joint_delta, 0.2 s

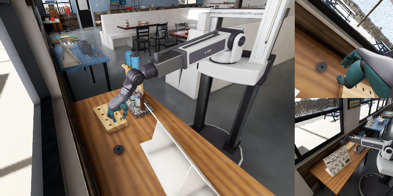R joints 18 81 138 -5 -45 7, 740 -214 173, 0 -1 -100, 92 -38 0, 32, tips 15 24 122, 23 71 123, 7 71 123, -8 31 78, -18 33 70. Torso joints 707. Base. Camera 1076 343 683, -59 -60 -53, -69 72 -4

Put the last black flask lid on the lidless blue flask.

R495473531584529370500t500500500r500500500l500500501 B500500500
